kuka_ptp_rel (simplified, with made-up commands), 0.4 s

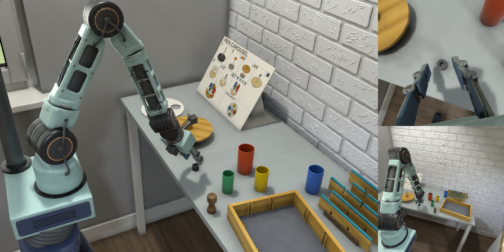R joints -15 27 -17 137 119 27 36, 489 72 68, 48 28 -83, 50 -86 0, 48. Torso joints 432. Base. Camera -19 -1025 958, 35 77 -53, 91 -41 0

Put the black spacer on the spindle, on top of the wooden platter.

PTP_REL {A1 -1.33, A2 6.54, A3 -0.78, A4 -1.82, A5 6.39, A6 3.87, A7 -5.46}
